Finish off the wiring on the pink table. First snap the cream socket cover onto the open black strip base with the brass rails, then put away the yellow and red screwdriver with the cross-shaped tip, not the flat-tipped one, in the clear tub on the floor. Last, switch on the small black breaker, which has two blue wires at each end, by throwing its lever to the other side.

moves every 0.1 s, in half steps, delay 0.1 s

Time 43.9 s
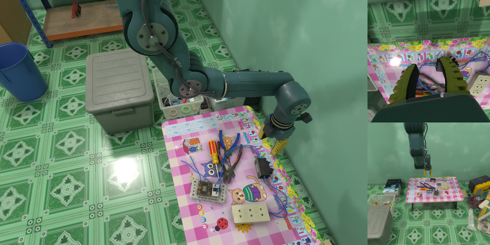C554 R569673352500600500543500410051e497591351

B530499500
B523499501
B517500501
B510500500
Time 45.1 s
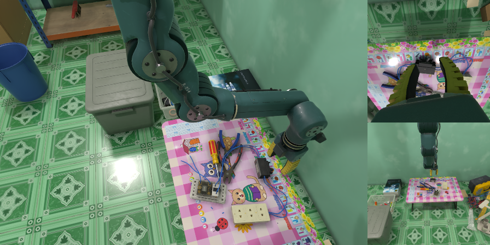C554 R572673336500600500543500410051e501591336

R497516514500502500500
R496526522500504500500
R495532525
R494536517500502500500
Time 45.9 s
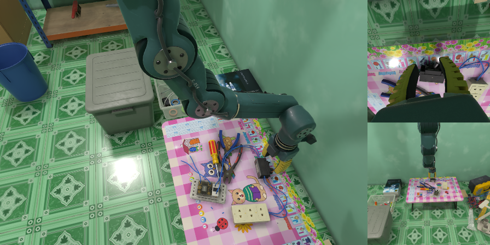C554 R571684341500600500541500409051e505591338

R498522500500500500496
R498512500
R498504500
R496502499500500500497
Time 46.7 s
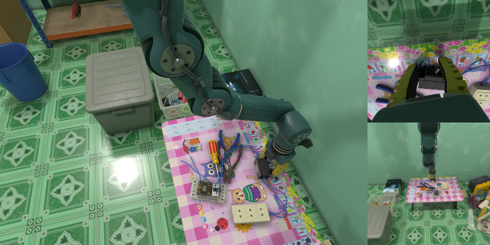C554 R570688341500600500541500409045e507590339

R500500498500500500497
hold
R502500500
hold
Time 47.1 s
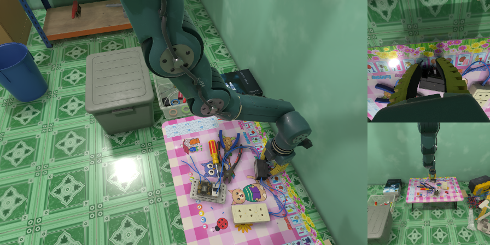C554 R570688341500600500541500409036e507590339

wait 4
R500500502
hold
hold
hold
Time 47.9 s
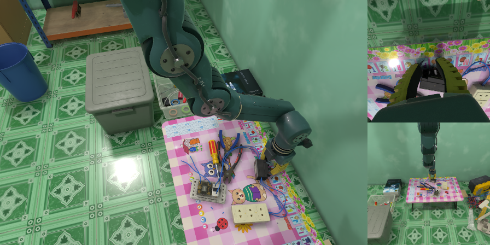C554 R570688341500600500541500409036e507590339

R500498500500500500512
hold
hold
hold
R500498500
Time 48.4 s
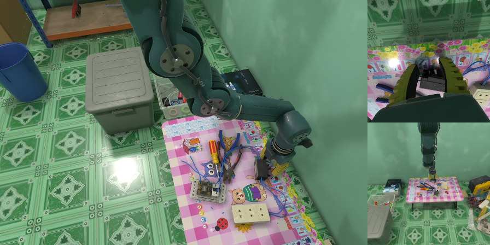C554 R570688341500600500541500409049e507590339

R498490500
R498480500
R500466500
R500450500
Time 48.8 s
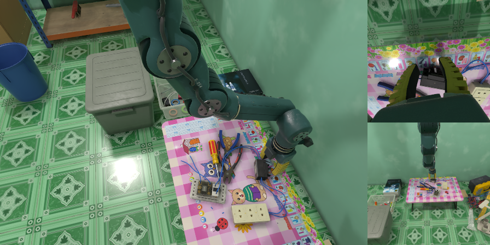C554 R570686341500600500541500409049e505591338

R502432500
R500422500500500500540
R500424500500500500540
R500434500500500502537
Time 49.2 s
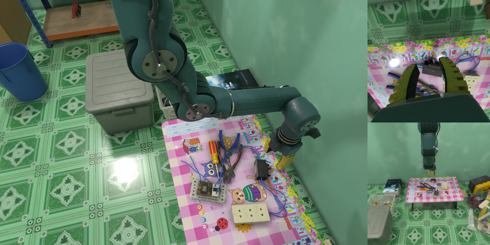C554 R570672341501600500541500409054e499592336

R500452500
R500472500
R500488500
hold
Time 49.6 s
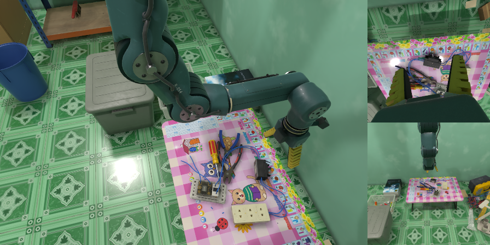C554 R570661341500600500541500409092e496591335

hold
hold
hold
hold
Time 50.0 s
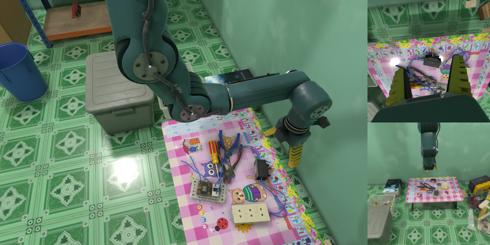C554 R570661341500600500541500409092e496591336

hold
hold
hold
hold
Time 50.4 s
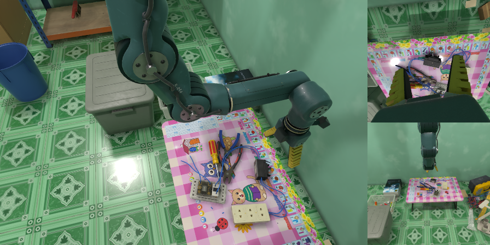C554 R570661341500600500541500409092e497591336

hold
hold
hold
hold
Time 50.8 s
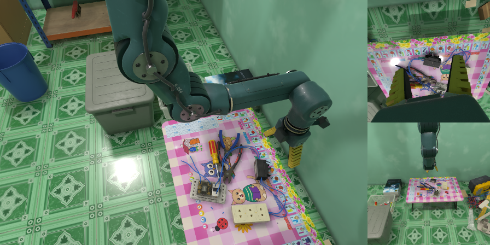C554 R570661341500600500541500409092e497591336

done
